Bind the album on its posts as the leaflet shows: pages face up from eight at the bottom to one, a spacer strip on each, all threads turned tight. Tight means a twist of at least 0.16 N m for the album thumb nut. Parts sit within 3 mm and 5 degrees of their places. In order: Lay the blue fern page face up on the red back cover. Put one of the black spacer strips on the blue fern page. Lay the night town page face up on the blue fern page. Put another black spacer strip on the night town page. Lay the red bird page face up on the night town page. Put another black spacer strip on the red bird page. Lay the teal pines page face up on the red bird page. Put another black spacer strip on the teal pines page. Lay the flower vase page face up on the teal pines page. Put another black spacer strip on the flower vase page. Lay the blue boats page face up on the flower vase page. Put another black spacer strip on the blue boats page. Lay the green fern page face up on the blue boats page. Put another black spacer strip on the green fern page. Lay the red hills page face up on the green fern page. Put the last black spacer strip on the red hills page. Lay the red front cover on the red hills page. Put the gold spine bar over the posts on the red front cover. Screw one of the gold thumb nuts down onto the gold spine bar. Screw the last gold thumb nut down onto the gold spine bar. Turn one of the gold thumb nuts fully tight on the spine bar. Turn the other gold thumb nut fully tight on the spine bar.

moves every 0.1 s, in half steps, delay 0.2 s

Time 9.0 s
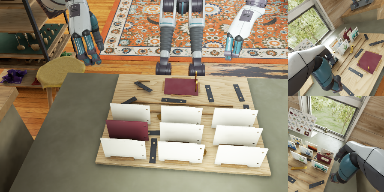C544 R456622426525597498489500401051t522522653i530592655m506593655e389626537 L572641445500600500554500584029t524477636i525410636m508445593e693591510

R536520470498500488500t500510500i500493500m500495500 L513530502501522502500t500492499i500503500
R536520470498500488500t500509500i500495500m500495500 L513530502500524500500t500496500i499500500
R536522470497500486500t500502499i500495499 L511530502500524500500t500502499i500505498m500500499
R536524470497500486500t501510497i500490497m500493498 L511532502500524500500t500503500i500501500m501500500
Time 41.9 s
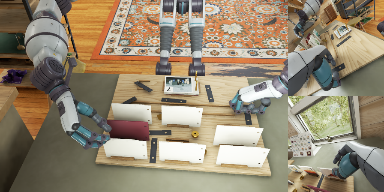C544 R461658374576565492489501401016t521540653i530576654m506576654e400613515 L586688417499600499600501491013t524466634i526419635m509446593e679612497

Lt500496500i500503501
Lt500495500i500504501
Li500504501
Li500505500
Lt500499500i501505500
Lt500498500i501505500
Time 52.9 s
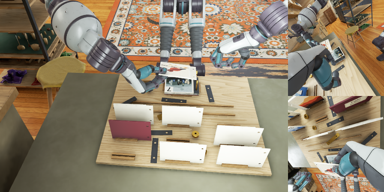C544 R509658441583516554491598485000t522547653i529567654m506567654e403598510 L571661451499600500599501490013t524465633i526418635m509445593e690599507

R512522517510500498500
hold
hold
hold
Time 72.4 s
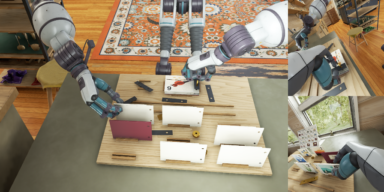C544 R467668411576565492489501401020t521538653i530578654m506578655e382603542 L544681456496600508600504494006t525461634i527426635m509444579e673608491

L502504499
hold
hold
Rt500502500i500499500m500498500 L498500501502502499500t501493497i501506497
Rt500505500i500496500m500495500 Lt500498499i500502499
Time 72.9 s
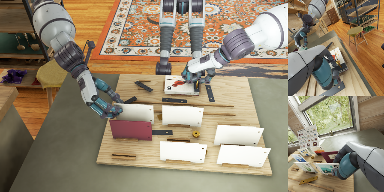C544 R467668411576565492489501401020t521538653i530578654m506578655e382603541 L544683456496600508600504495006t525461634i527426635m509444579e673610491

Rm500495500 L500500500500500500500t500501500i500499500
Rt500504500i500496500m500495500
Rt500504500i500496500m500495500 Lt500502500i500498500
Rt500504500i500496500m500495500 Lt500503500i500495500m500501505
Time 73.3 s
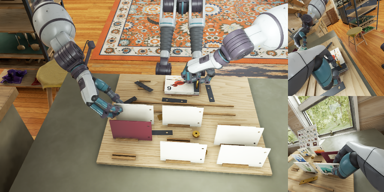C544 R467668411576565492489501401013t521542653i530575654m506574655e382603541 L543683456496600509600504494006t525462634i527426635m509444579e673610491

Rt500504500i500496500m500495500 Lt499505500i499493500m500500507
Rt500502500i500495500m500499500 Lt499502500i499495500m500500507
Rt500499500i500495500 Lm500500507
Ri500495500 Lm500501506
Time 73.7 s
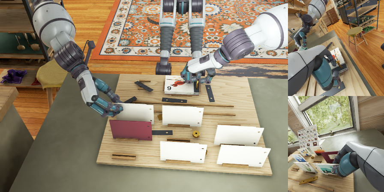C544 R467668411576565492489500401004t521545653i529571654m506569655e382603541 L544683456496600508600504494012t525465634i527421635m509445583e673610491

Rt500506498i500498499m500496499 Lm500501505
Rt501513496i500496498m500495498
Rt502517495i500494497m500495498 Lm500500502
Ri500493497m500495497
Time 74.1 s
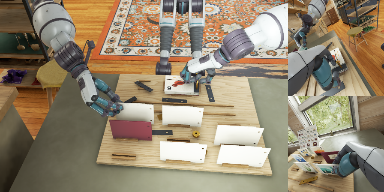C544 R467668411576565492489501401003t521544653i530566655m506568655e382603541 L544683456496600508600504494013t524465634i526418635m509445591e673610491

hold
Rt501514496
Rm501494498 L500498500
L500482500
L500464500
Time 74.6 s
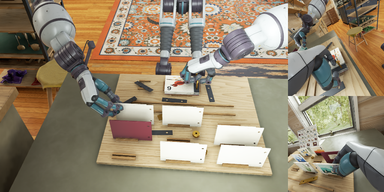C544 R467668411576565492489500401000t522547653i530568654m505568655e382603541 L544683456496600508600504494013t524465634i526418635m509446593e673610491

L506444498e510472503
R500496500 L518434496499500498500e515462507
R500480500 L548438491497502497500e532462523
R503462501504500499500 L578450487493504498500e550472544
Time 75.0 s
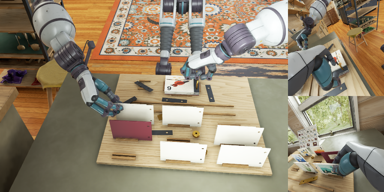C544 R467668411576565492489500401000t522547653i530568654m506568655e382603541 L544676456496600508600504494013t524465634i526418635m509446593e674607491

R517452511515500499500 L595460485493506498500e555478552
R531450521525500499500 L595466485495506498500e551482552
R543468531540500498500 L576476487495504498500e539488543
R552486539550502497500 L554484489497502497500e529490532
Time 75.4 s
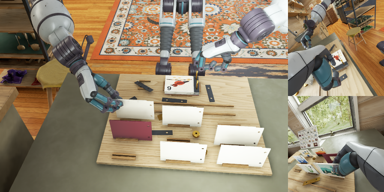C544 R468661412576565495489505401000t522548653i530568655m506568655e382599541 L559665454498600504600502491013t524465634i526418635m509446593e684600499

R559498540552502496500 L528492494499502496500
R557500541554500495500
R560500542554500495500
R560500542554500497500
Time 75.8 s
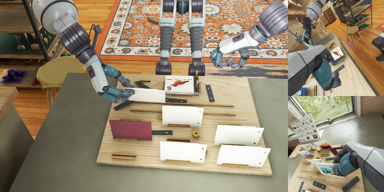C544 R479657421578561514487537408000t522548653i530568655m506568655e384590536 L571661452499600501599501489013t524465634i526418635m509446593e690598507

R561500544554500497500e531482450
R561500544554500495500e533486450
R558506543554500495500e535496449
R556514543554500495500e535504451
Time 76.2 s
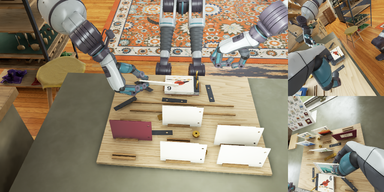C544 R492656431580549535488570430000t522548653i530568655m506568655e390587526 L571661452500600501599500489013t524465634i526418635m509445593e690598506

R555518540554500495500
R552530539554500495500
R546540532552502496500
R538544529545502496500
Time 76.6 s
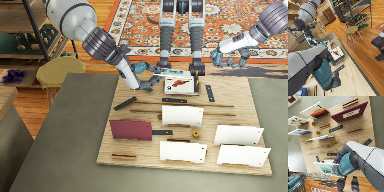C544 R504657441582529550490592462000t522548653i530568655m506568655e397587516 L571661452500600501599500489013t524465634i526418635m509446593e690598506

R530538523537500497500e531528468
R519530517526500497500e523520477
R509516507515500499500 L500500500
hold
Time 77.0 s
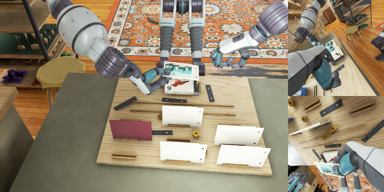C544 R512665448583509555492600496000t522548653i530568655m506568655e405594507 L571661451500600501599500489013t524465634i526418635m509445593e690598506

hold
hold
hold
hold
Rt501512496i499491497m500494497
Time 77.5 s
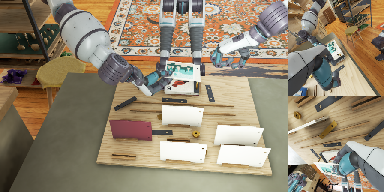C544 R514667449583505556492600502000t522548653i530568655m506568655e406596506 L571661451500600501599500489013t524465634i526418635m509446593e690598506

hold
hold
R502504499496498495500
R502508499495496491500
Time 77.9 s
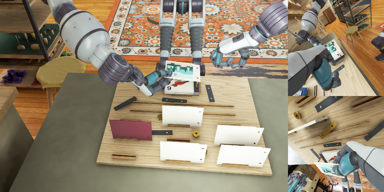C544 R514667449583505556492600502000t522547653i529568655m506568655e406596506 L571661451500600501599500489013t524465634i526418635m509445593e690598506

R502512499
R502512499499498498500
R501512502
R500512500
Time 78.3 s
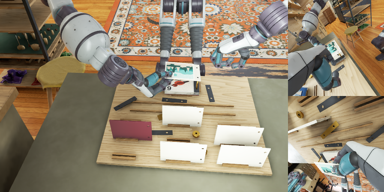C544 R514668449582504557496600499000t522547653i529568655m506567655e407598506 L571661451500600501599500489013t524465634i526418635m509446593e690598506

R500512500
R500512500
R500512500
R500512500
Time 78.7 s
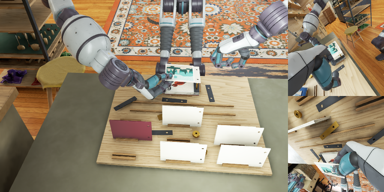C544 R514671449582504558496600499000t522547653i529568655m506567655e407599505 L571661451500600501599500489013t524465634i526418635m509446593e690598506

R500508500
hold
hold
hold
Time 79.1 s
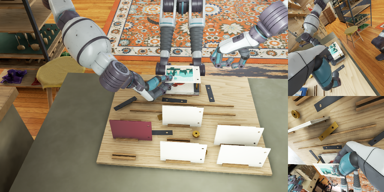C544 R514673449582503558496600499000t522547653i529568655m506568655e408601505 L571661451500600501599500489013t524465634i526418635m509446593e690598506

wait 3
R498492501496504508500
R498486501493506515500
R498488501493504511500
R499496498t500513495i500491496
hold
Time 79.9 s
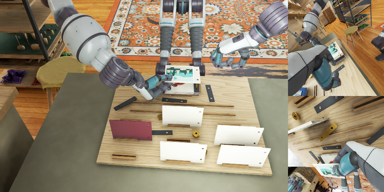C544 R514672449583509555491600497000t522547653i529568655m506568655e406597506 L571661451500600501599500489013t524465634i526418635m509445593e690598506

R501500497
R503500501
hold
R499500503
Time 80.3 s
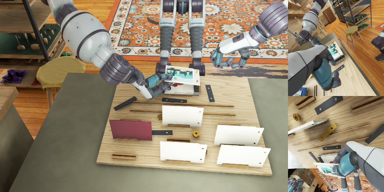C544 R514672448583511555489599496000t522547653i529568654m506567655e406597506 L571661451500600501599500489013t524465634i526418635m509446593e690598506

hold
R498500501
hold
hold
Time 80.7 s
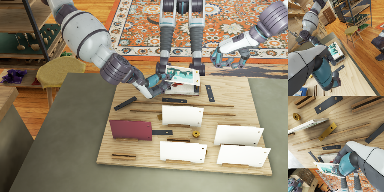C544 R514672449583511555489599496000t522547653i530568654m506567655e406597506 L571661451500600501599500489013t524465634i526418635m509446593e690598506

R499500498
R499506498
R500510500
R500508500
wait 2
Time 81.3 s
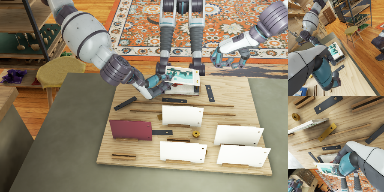C544 R514673449583511555489599496000t522547653i530568654m506567655e406597506 L571661451500600501599500489013t524465634i526418635m509446593e690598506

hold
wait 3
R502502499502502506500e507486491
R502504499502502512500
R504502499503500514500
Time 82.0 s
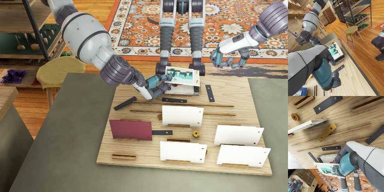C544 R514673449583511555489599496000t522547653i530568654m506567655e406597506 L571661451500600501599500489013t524465634i526418635m509446593e690598506

R504502501503500514500
R504504501503500514500
R504504501501500515500
R506502500503500514500t500512496i500492497m500493496
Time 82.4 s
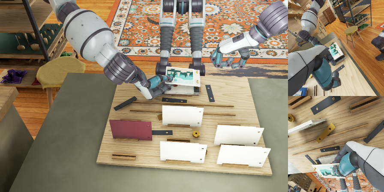C544 R514674449582518555479598498000t521547653i529567654m506568655e408593504 L571661451500600501599500489013t524465634i526418635m509446593e690598506

R506502500503500514500
hold
hold
Rt502511497m501490496
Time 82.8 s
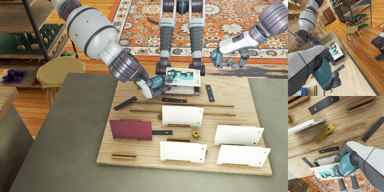C544 R515675448580525555470595500000t520548652i530567654m505570655e411590501 L571661451500600501599500489013t524465634i526418635m509445593e690598506

hold
hold
R504500501494498502500t502509498i500495498m501493497
R505500502489496504500t501503499i500498499m500498499
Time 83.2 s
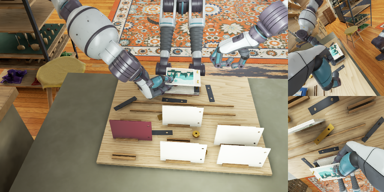C544 R515675448580525555470595499001t520547653i530567654m505569655e411590501 L571661451500600501599500489013t524465634i526418635m509446593e690598506

R504500505485496505500t500500499i500501500m500501500
R504500505483496506500t500499500
R506498504481496507500t500499500i500501500m500501500e494476506
R506498504481496507500t500499500
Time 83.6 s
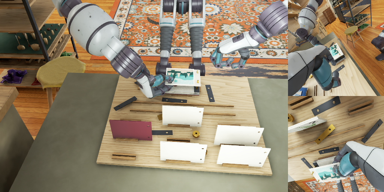C544 R515676449577532555467594491003t520546652i530569654m505571656e411588502 L571661451500600501599500489013t524465634i526418635m509446593e690598506

R503500503482496509500t500497500i500502500m500503500
R501500502483498511500t500493500i500506500m500506499
R498500501483498517500t501493501i500507500m500506499
R497502499481500524500t501497500i500504500m500507499e514448493
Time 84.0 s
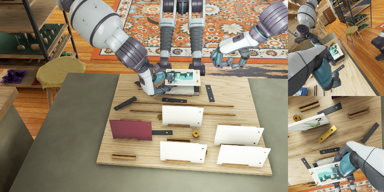C544 R515676449573544552462590477007t520544653i530571654m506572655e410583503 L571661451500600501599500489013t524465634i526418635m509446593e690598506

R499504498482500526500t501500500m500505500
R499504496483500523500m500501500
R488506491486500520500
R478504487489500517500m500499501 L494500500
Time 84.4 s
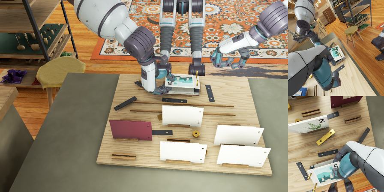C544 R515677449565562545449579466018t521539653i530576654m506578654e412574502 L571661451500600501599500489013t524465634i526418635m509445593e690598506

R472486482 L468506494500506500500
R472464482497498503500 L439514490502514499500
R465442485494498500500m500499500e478466527 L410520486501522497500e425510421
R455426493489496498500 L391522482501526497500e406510411
